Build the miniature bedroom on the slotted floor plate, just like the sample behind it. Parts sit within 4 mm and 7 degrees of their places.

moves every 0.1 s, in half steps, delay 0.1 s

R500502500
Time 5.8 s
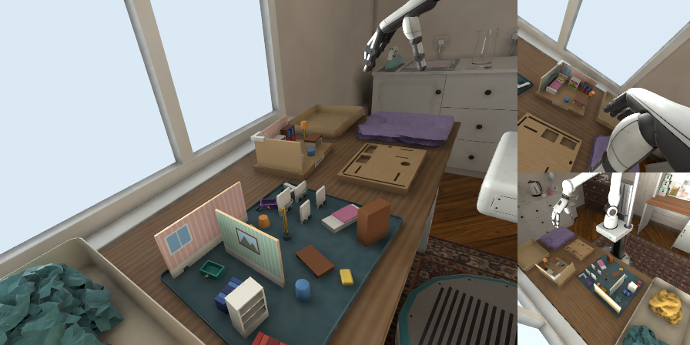C528 R602540481500600500427500568136t521485675i530648677m506649678r482650673l460647646e654446368

B499504501
B497514503
B494527506
B492539509
B490548511
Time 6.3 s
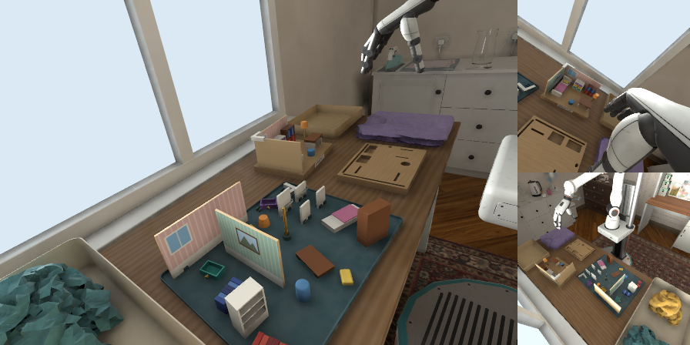C528 R596540474499600499426500567136t521485675i530648677m506649678r482650673l460647646e651446363

B488555512
R502502498 B486560514
B487558514
B487556513
B489548511
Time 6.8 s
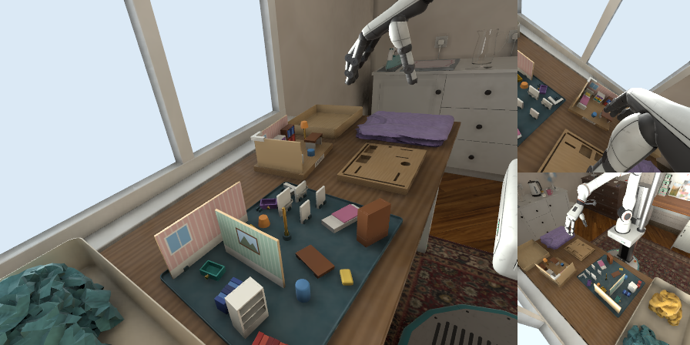C528 R575539442500600500423500563136t521485675i530648677m506649678r482650673l460647646e636446335

B491540509
B494529507
B497517504
hold
hold
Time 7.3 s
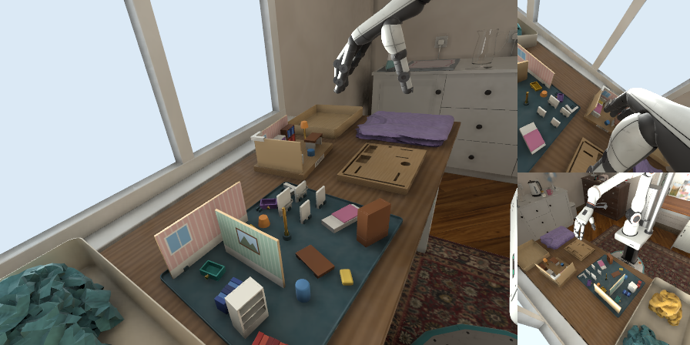C528 R565539425500600500421500561136t521485675i530648677m506649678r482650673l460647646e628446317

hold
hold
hold
hold
hold
Rm500499500
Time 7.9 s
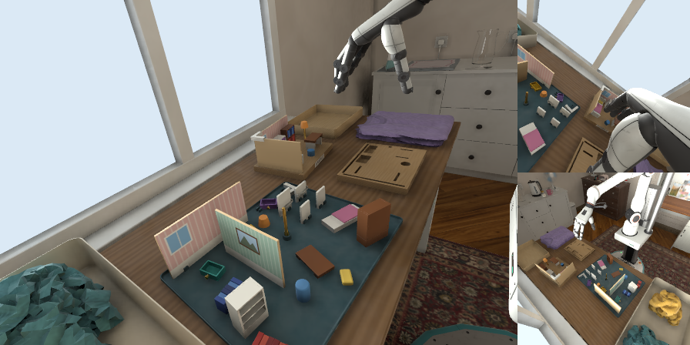C528 R565539426500600500421500561136t521485675i530648677m506649678r482650673l460647646e627446317

Ri498500500m500483501r500491501l500499501
Ri495500500m500439481r500454496l502475509
Ri493500499m502420447r502415462l507431500
Ri494500499m503442438r503427433l510414462
Rm502478457r502465433l506444435
Rr501493468l502484445
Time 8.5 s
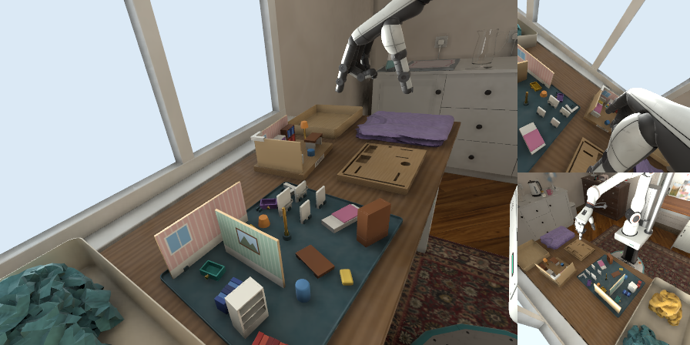C528 R565540426500600500421500561101t521484675i523648676m508566627r484563632l468572641e627446317

Rm501499491r501499493l501500479
Rm501500494r501500497l501500497
Rr501500497l501500497
R498502496500498500500t500504501i500489502r500500494l500501496
R493504484500492500500t500509501i500483502
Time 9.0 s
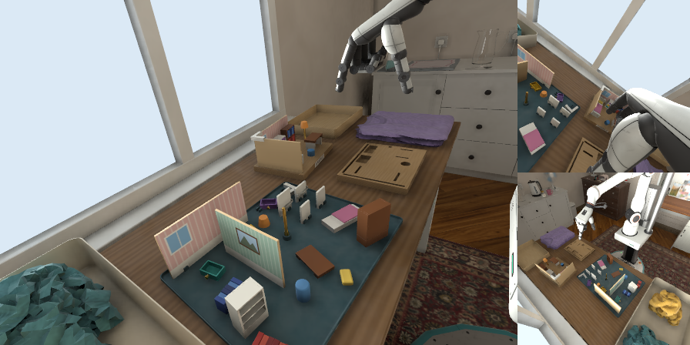C528 R565539426500600500421500561100t521484675i521648676m509562606r486557597l470555588e627446317

R485506471500482500500t500512501i500483501
R479506461500474500500t500513500i500487500
R477506455500468500500t500512500i500487500
R477506455500466500500t500512500i500494500
R478506453498462502500t500513500i500495500
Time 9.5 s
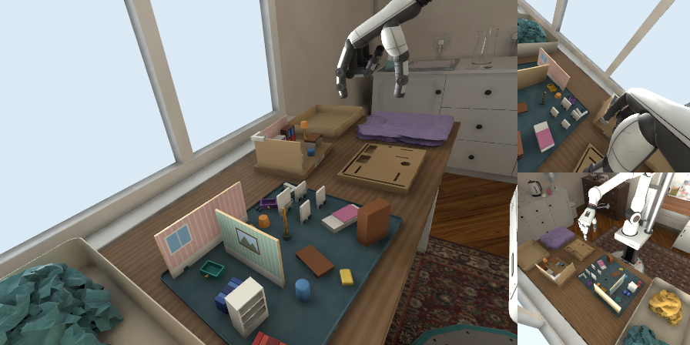C528 R561540418500600500411500546069t522502677i522623678m509562606r486557594l470555585e628446316

R480506453498462502500t500506500i500493500m500500499l500500499
R482506453498462500500t500499500i500499500
R483506453498462500500t500502500i500501500
R483506453498462500500l501500500
R484506449498462502500
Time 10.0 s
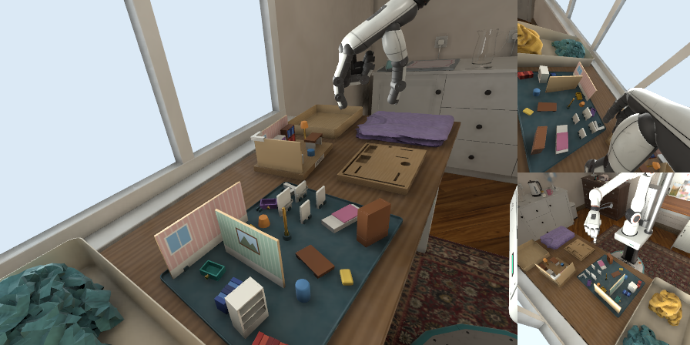C528 R556541405500600501401500511057t522511677i522618678m509562605r486557593l469555584e628446316

R486506448498464502500
R488508444498464500500
R490508440496462500500
R494506436496464500500
R496506434498468500500
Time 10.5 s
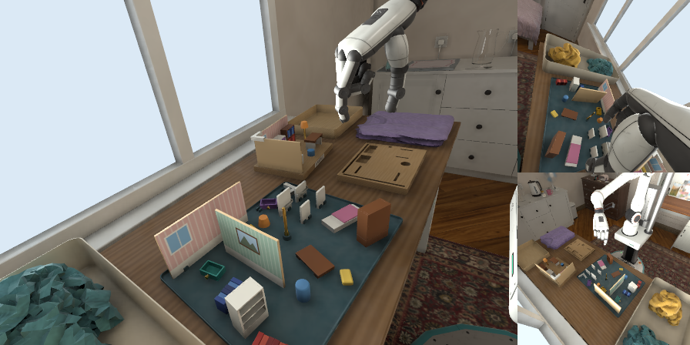C528 R552543390500600501403500476055t522514677i522618678m509562605r486557593l470556584e629446317

R500506444498476500500
R501506458496484500500
R503504480
R502502494
hold
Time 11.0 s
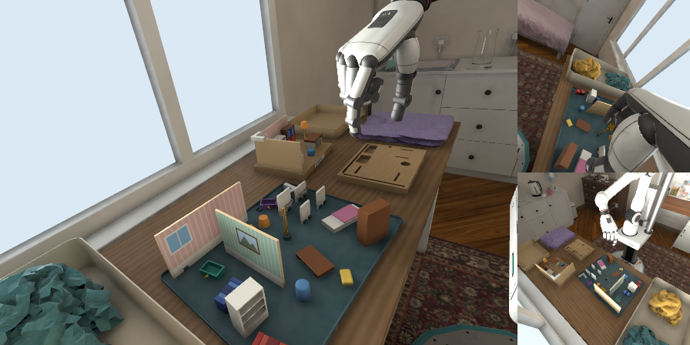C528 R552544377500600501410500457055t522514677i522618678m509562605r486557593l470556584e632446314

hold
R500504500500500500500
hold
R502506500
R502516500e502514496
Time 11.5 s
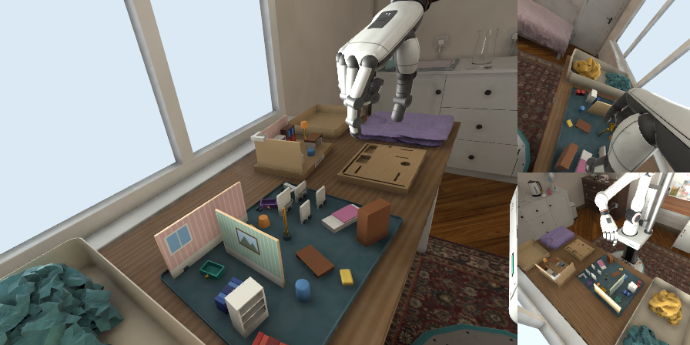C528 R552544377500600500410500457055t522514677i522618678m509562605r486557593l470556584e632446314

R500528500e502530496
R500540500e502540496
R500548500e502542498
R500554500e500542500
R500546500e502542498
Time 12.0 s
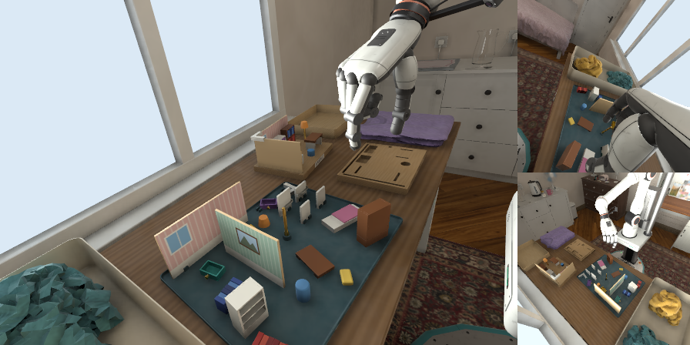C528 R552552377500600500410500457055t522514677i522618678m509562605r486557593l470556584e631454314

R502544500e502542496
R502540500e504542494
R500540500e502542496
R500542500e502542496
R500544500e502542496
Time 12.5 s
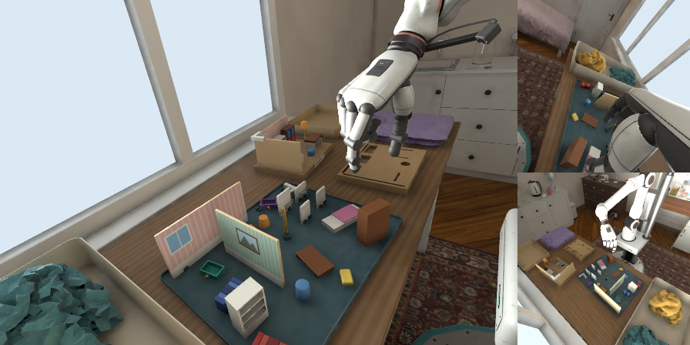C528 R552564377500600500410500457055t522514677i522618678m509562605r486557593l470556584e631465315

R500544500e502542496
R500542500e502542496
R502542500e502542496
R502542502e502542496
R500544500e502542496
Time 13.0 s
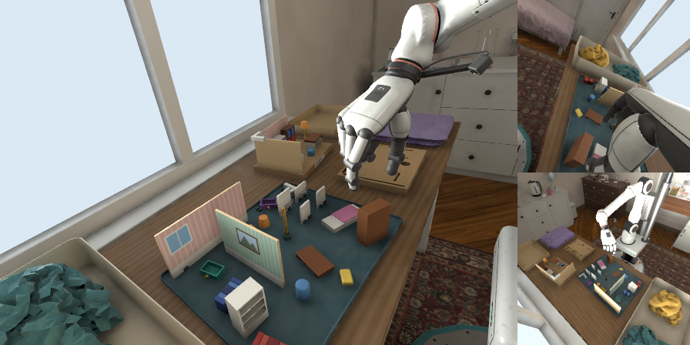C528 R552575377500600500410500457055t522514677i522618678m509562605r486557593l470556584e631476315

R500538500e504542494
R500526500e506540492
R502514500e504524492
hold
hold
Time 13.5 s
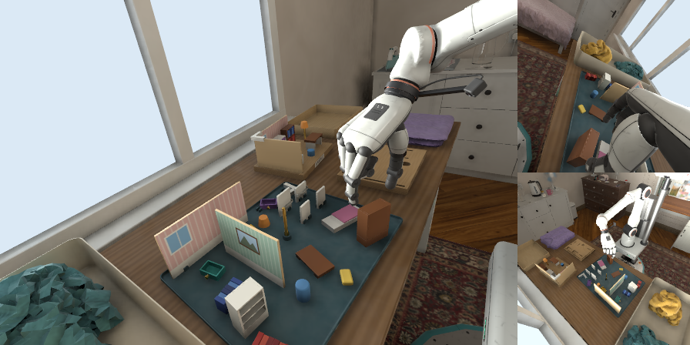C528 R552583376500600500410500457055t522514677i522618678m509562605r486557593l470556584e632486314

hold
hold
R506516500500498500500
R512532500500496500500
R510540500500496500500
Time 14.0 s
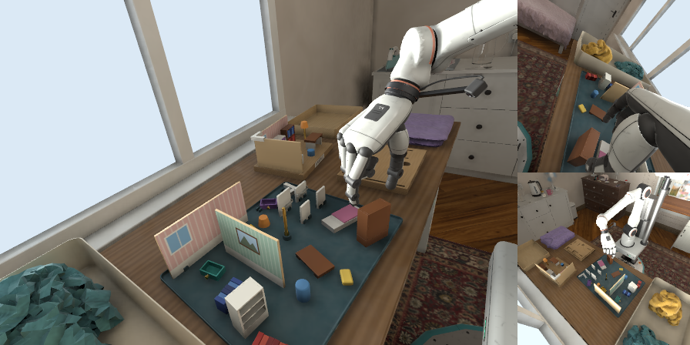C528 R552584377500600500410500457055t522514677i522618678m509562605r486557593l470556584e631486314

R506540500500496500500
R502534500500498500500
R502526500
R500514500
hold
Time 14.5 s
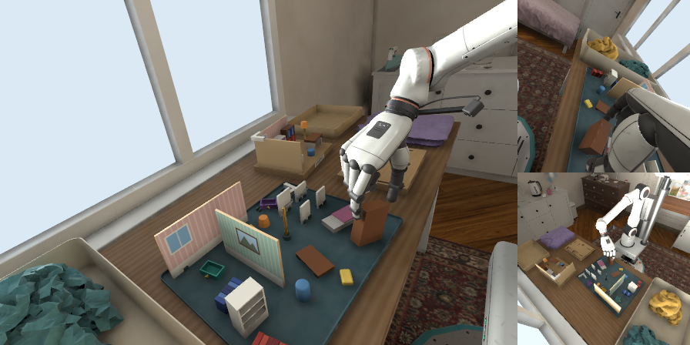C528 R554593377500600500411500454055t522514677i522618678m509562605r486557593l470556584e629485318

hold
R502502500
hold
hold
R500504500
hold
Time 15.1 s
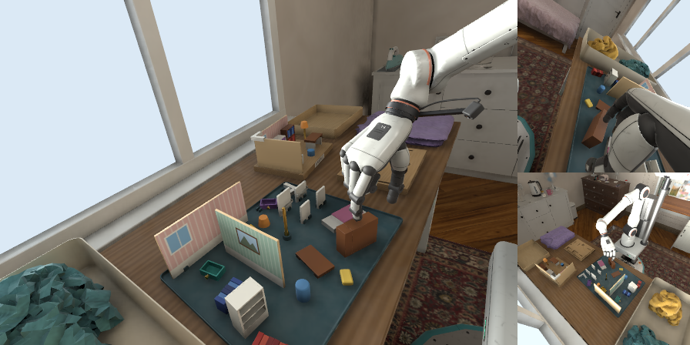C528 R554594377500600500411500455055t522514677i522618678m509562605r486557593l470556584e629485318

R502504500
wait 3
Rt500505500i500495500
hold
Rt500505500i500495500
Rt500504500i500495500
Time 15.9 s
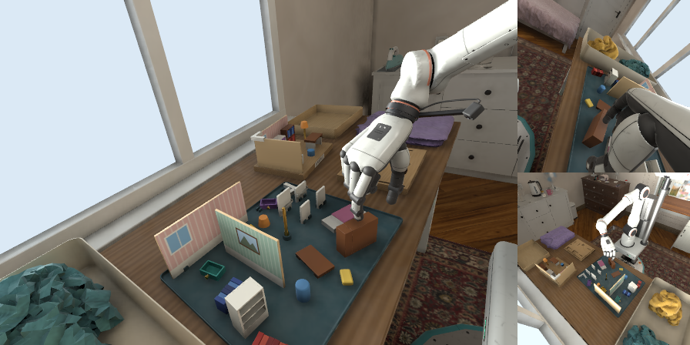C528 R554594377500600500411500455049t522518677i522615678m509562605r486557593l470556584e629485318

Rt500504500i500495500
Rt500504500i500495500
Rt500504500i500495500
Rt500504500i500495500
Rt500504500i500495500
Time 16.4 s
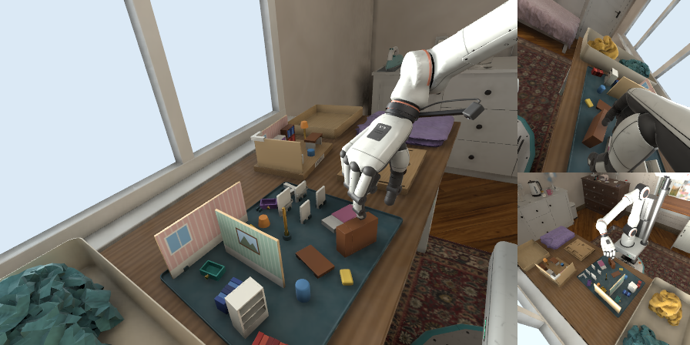C528 R554594377500600500411500455039t522524677i522607678m509562605r486557593l470556584e629485318

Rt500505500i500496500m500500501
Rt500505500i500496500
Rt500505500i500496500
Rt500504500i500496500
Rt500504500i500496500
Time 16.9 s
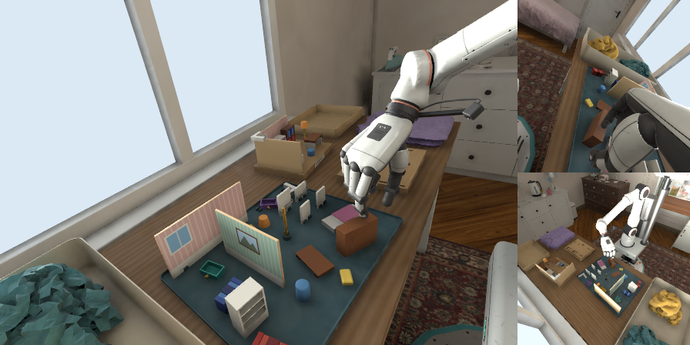C528 R554594377500600500411500455029t522531677i522600678m509561606r486557593l470556584e629485318

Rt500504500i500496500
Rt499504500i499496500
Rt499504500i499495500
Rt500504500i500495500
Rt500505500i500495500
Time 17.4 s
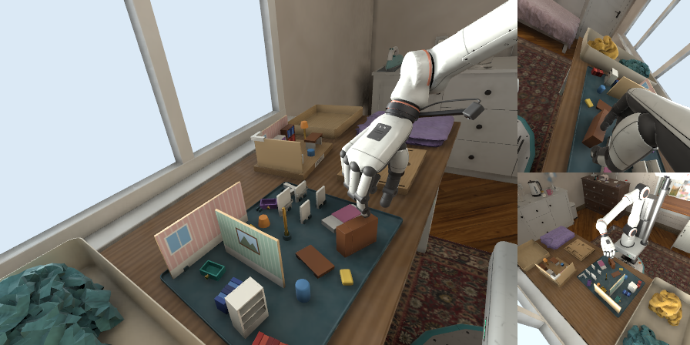C528 R554594377500600500411500455020t521537677i521594678m509561606r486557593l470556584e629485318

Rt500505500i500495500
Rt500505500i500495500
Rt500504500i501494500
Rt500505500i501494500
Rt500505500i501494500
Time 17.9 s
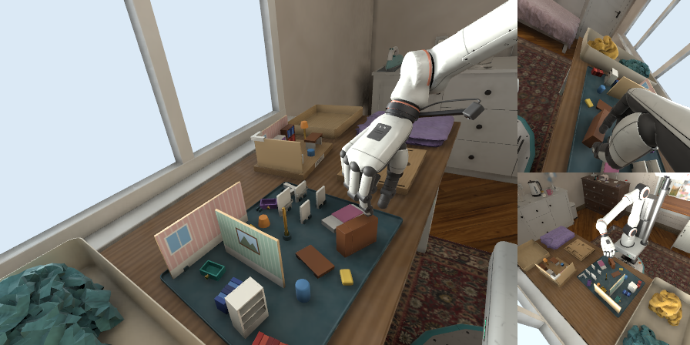C528 R554594377500600500411500455008t521544677i522586678m509562606r486557593l470556584e629485318

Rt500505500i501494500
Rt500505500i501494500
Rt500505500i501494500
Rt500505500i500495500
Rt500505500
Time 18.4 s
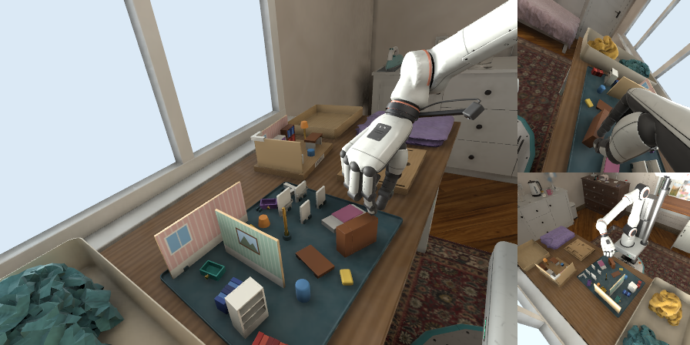C528 R554594377500600500411500455000t522552677i524577679m509562606r486557593l470556584e629485318

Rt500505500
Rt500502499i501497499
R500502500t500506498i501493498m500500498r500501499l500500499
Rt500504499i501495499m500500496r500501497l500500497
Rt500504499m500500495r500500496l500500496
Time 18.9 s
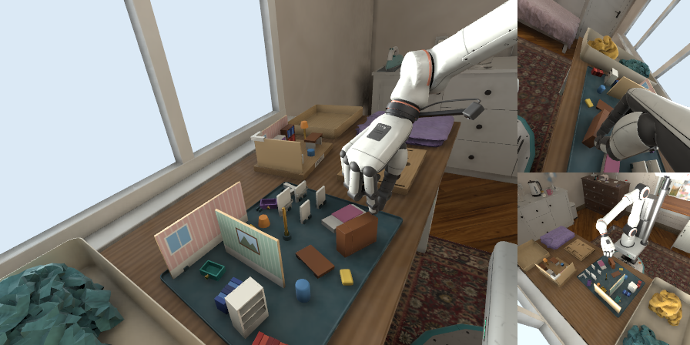C528 R554594377500600500411500455000t522556677i524574679m509562605r486557593l470556584e629485318

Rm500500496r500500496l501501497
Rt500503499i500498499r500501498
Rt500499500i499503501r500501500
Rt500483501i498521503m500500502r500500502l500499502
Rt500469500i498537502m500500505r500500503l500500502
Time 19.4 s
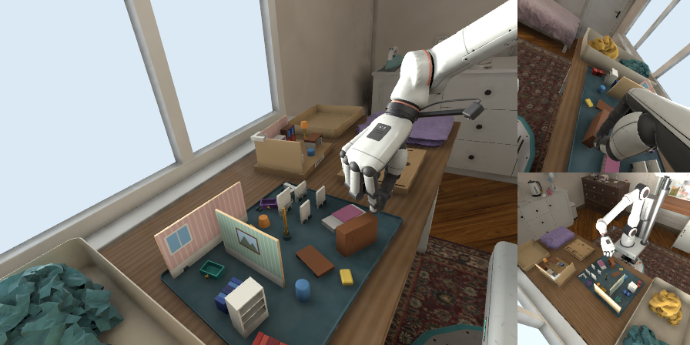C528 R554594377500600500411500455000t521553677i524573678m509562600r486558589l470557580e629485318

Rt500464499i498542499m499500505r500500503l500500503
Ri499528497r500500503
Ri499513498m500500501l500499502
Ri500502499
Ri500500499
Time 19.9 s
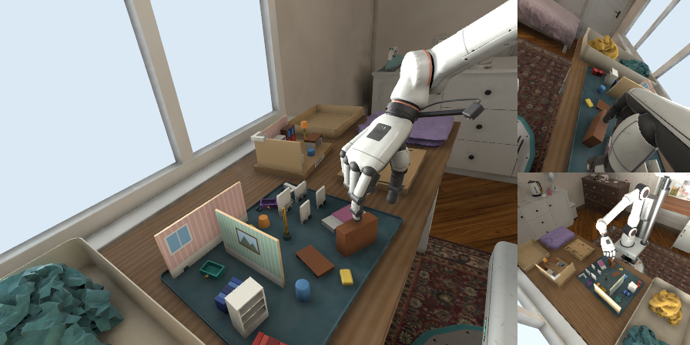C528 R554594377500600500411500455054t521515677i521618679m509562605r486557593l470556584e629485318

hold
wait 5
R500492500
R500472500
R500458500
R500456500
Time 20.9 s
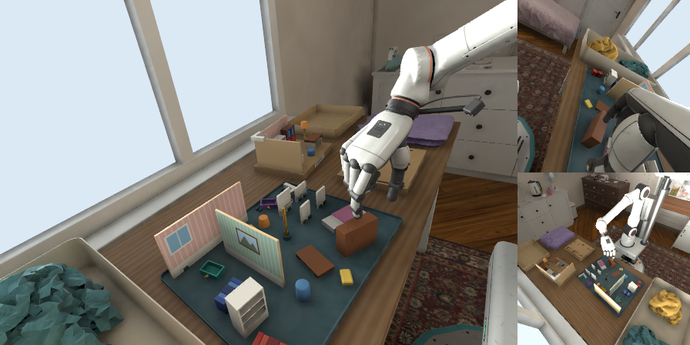C528 R554591377500600500411500455054t521514677i521618678m509562605r486557594l469555584e630486317

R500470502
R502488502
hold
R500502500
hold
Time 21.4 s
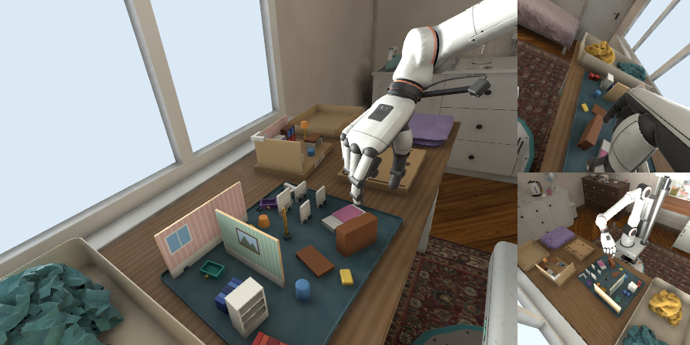C528 R554584377500600500411500455054t521514677i521618678m509562605r486557594l469555584e631486314

hold
R500502496490510496500t500503500i500497500
R502500490482520491500t500509500i500491500
R502498488478522489500t500512500i500488500
R502498486476524487500t500511500i500488500
R502498486474526487500t500510500i500489500
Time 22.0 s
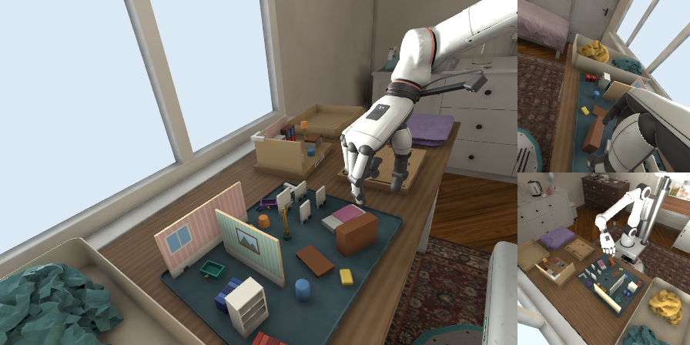C528 R554583374505599488406501465042t521522677i521610678m509562605r486557594l469555584e630486316

R501496484474528485500t500509500i500495500
R500494486474530485500t500503500i500496500
R498494486473530483500t500503500
R498494486473530483500t500502499i500495499m500500499r500500499
R498494486471532481500t500501500i500498500m500501500r499500500
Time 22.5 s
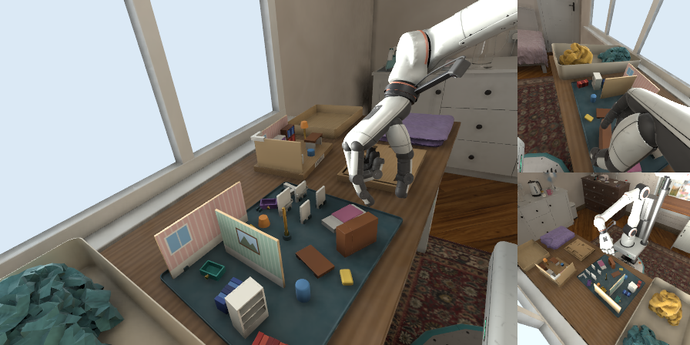C528 R555581369512592462401509491026t521533677i521600678m509561605r486557594l469555584e628485319

R496492488471534479500t500504499i500496499
R494492490469534479500t501510498i501490498m500500496r500500496l501501497
R494490488469536479500t500500501i500501500m500500501r500500501l501500500
R494490490471536477500
R494490492469534475500t499494501r500500502
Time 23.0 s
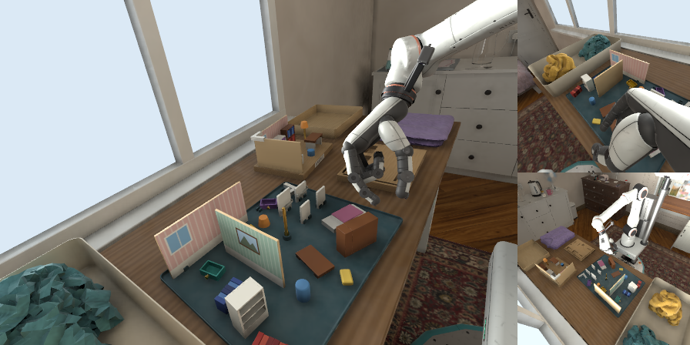C528 R553577364511574433406530517016t522540675i522592677m509562603r486557592l470556583e626485322

R492492494467536473500t500498500
R490492496469536473500
R490492496469536473500
R490494500467538471500
R490494502467538469500
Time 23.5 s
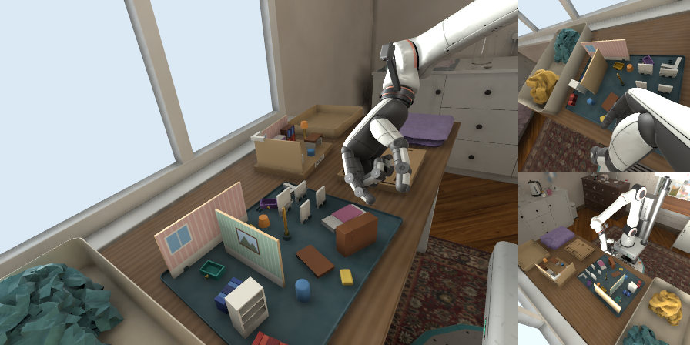C528 R550573361500548413427560533024t521535677i522598678m509562606r486557594l470555584e624485326

R488496502467538469500
R488498504469536467500
R490500506467536465500
R490500506469536467500
R490504508469536465500
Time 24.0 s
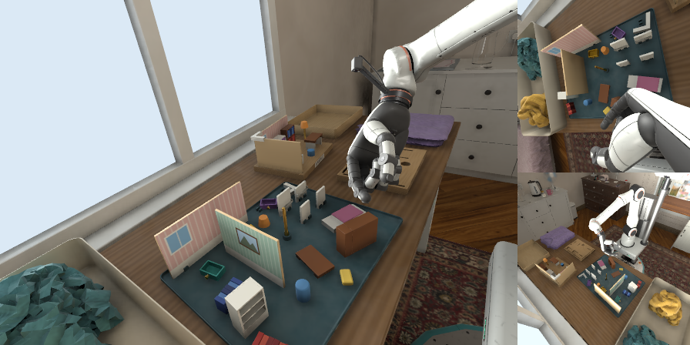C528 R546570361477523405463588530024t521535677i522598678m509562606r486557594l470555584e622485330

R490506510467536463500
R490508510467536463500
R492510510469536463500
R494512512471534463500
R496512512471534463500
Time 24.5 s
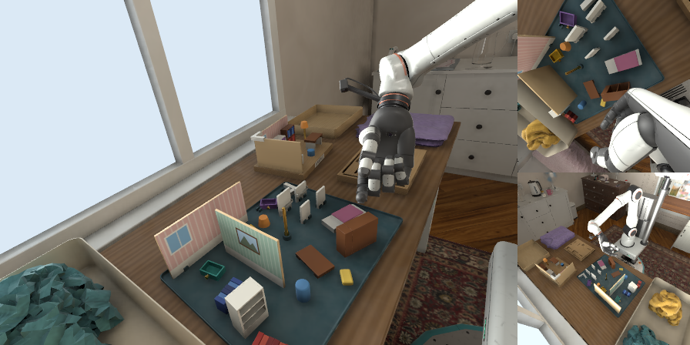C528 R542571364450509414504600508024t521535677i522598678m509562606r486557594l470555584e620486334

R498514512471532463500
R498516510469532461500
R500518510471530461500
R502520510471530461500
R502522510473530461500
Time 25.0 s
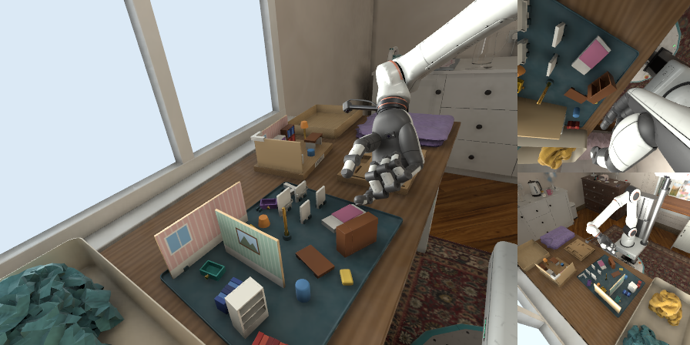C528 R540574368428510431537589474024t521535677i522598678m509562606r486557594l470555584e618486338

R502520508475528463500
R506520506475526465500
R508520506473526463500
R508520504475524463500
R508520504477524465500
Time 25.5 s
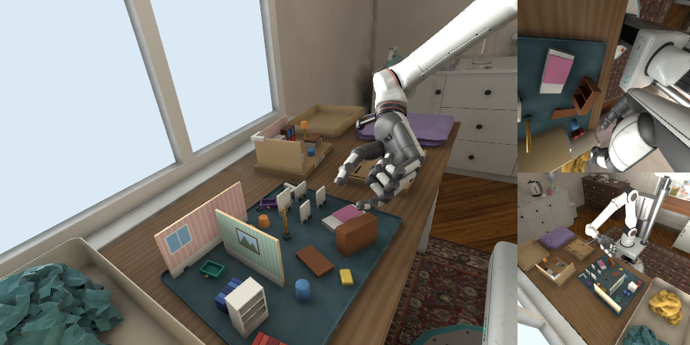C528 R540580372417524449553562442024t521535677i522598678m509562606r486557594l470555584e616487342

R508520502477522465500
R510518502477520467500
R510516502479520467500
R512516500481520469500
R512514498481518471500
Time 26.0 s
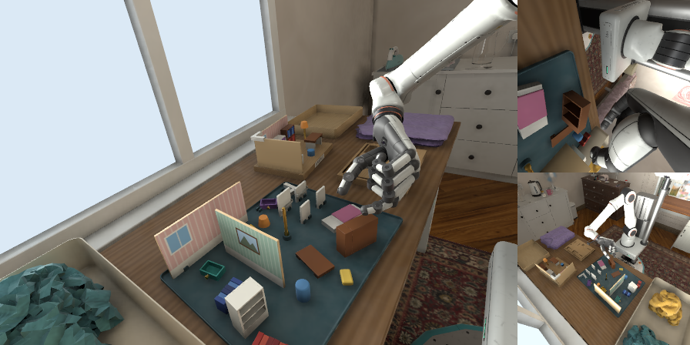C528 R543586373419543460554528421024t521535677i522598678m509562606r486557594l470555584e614488347

R510514498483516471500
R510514500485514473500
R510512498485514475500
R506506498490508486500
hold
